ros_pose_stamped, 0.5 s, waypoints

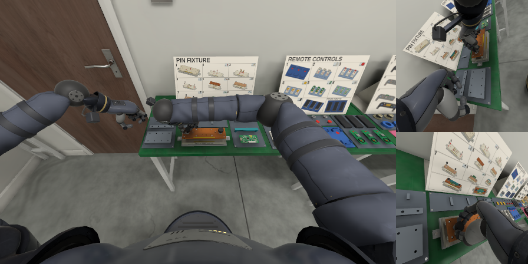R 510 49 878, 0 1 -100, 78 -63 -1, 18, tips 15 29 124, 24 62 125, 7 62 125, -10 43 55, -22 42 51. L 493 262 925, 0 0 -100, -58 81 0, 11, tips 18 -28 106, 17 -66 108, 7 -43 74, -10 -40 66, -21 -39 59. Base. Head 0 52. Camera 126 0 1349, 61 0 -79, 0 -100 0
right_pose: {position: {x: 0.5103, y: 0.0485, z: 0.8781}, orientation: {x: -0.902, y: -0.433, z: -0.003, w: 0.006}}
right_gripper: {position: 0.0180}
right_thumb: {thumb_x: 0.0151, thumb_y: 0.0291, thumb_z: 0.1241}
right_index: {index_x: 0.0238, index_y: 0.0623, index_z: 0.1252}
right_middle: {middle_x: 0.0067, middle_y: 0.0619, middle_z: 0.1252}
right_ring: {ring_x: -0.0101, ring_y: 0.0433, ring_z: 0.0554}
right_little: {little_x: -0.0220, little_y: 0.0419, little_z: 0.0507}
left_pose: {position: {x: 0.4931, y: 0.2616, z: 0.9253}, orientation: {x: -0.306, y: 0.952, z: -0.002, w: 0.001}}
left_gripper: {position: 0.0114}
left_thumb: {thumb_x: 0.0175, thumb_y: -0.0281, thumb_z: 0.1061}
left_index: {index_x: 0.0174, index_y: -0.0659, index_z: 0.1083}
left_middle: {middle_x: 0.0065, middle_y: -0.0432, middle_z: 0.0741}
left_ring: {ring_x: -0.0096, ring_y: -0.0401, ring_z: 0.0659}
left_little: {little_x: -0.0212, little_y: -0.0389, little_z: 0.0593}
base: {forward: 0.0000, left: 0.0000, turn_left: 0.000}
head: {pan: 0.000, tilt: 0.908}

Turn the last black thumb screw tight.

right_pose: {position: {x: 0.5096, y: 0.0494, z: 0.8784}, orientation: {x: -1.000, y: -0.025, z: 0.000, w: -0.001}}
right_gripper: {position: 0.0032}
right_thumb: {thumb_x: 0.0164, thumb_y: 0.0412, thumb_z: 0.1209}
right_index: {index_x: 0.0225, index_y: 0.0554, index_z: 0.1230}
right_middle: {middle_x: 0.0060, middle_y: 0.0543, middle_z: 0.1220}
right_ring: {ring_x: -0.0103, ring_y: 0.0436, ring_z: 0.0552}
right_little: {little_x: -0.0216, little_y: 0.0419, little_z: 0.0507}
left_pose: {position: {x: 0.4927, y: 0.2619, z: 0.9250}, orientation: {x: -0.306, y: 0.952, z: -0.003, w: 0.001}}
left_gripper: {position: 0.0116}
left_thumb: {thumb_x: 0.0174, thumb_y: -0.0280, thumb_z: 0.1061}
left_index: {index_x: 0.0173, index_y: -0.0659, index_z: 0.1082}
left_middle: {middle_x: 0.0065, middle_y: -0.0433, middle_z: 0.0743}
left_ring: {ring_x: -0.0097, ring_y: -0.0400, ring_z: 0.0658}
left_little: {little_x: -0.0211, little_y: -0.0388, little_z: 0.0590}
base: {forward: 0.0001, left: 0.0000, turn_left: 0.000}
head: {pan: -0.002, tilt: 0.908}
